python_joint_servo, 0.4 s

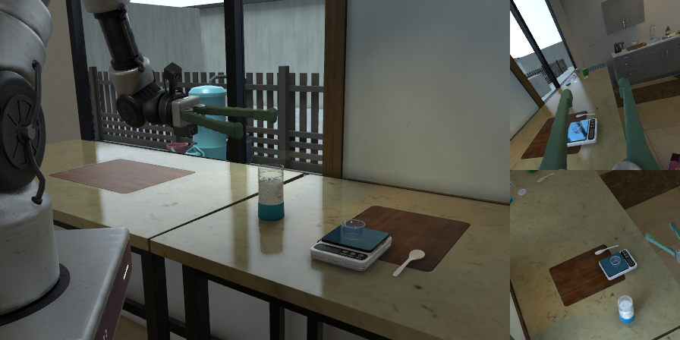R joints -81 41 -9 117 -65 90 -16, 369 273 1182, 77 -63 -8, -64 -76 -11, 94. Torso joints 307. Camera 270 -488 1290, 12 96 -24, 99 -13 -2
arm.servo_j([-1.412, 0.717, -0.164, 2.037, -1.128, 1.567, -0.284])
arm.gripper.move(0.094)
torso.move(0.307)

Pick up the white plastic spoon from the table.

arm.servo_j([-1.285, 0.664, -0.127, 2.031, -1.188, 1.398, -0.516])
arm.gripper.move(0.077)
